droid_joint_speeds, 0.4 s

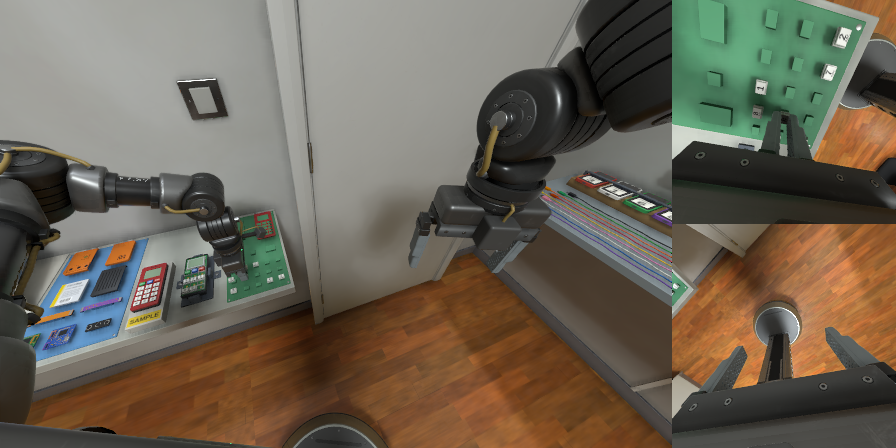R joints 136 27 -97 133 -70 39 -159, 353 -158 320, 0 0 -100, 0 -100 0, 110. L joints 99 40 -120 107 -64 0 -91, 492 309 26, 0 0 -100, -91 -41 0, 10. Torso joints 823. Camera 133 6 595, 72 5 -69, 7 -100 0

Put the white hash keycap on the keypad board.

[0.01, 0.00, 0.00, 0.00, 0.00, 0.01, 0.00, 0.00, 0.19, 0.19, -0.10, 0.17, -0.02, 0.05, -0.05, 0.94, -0.003]
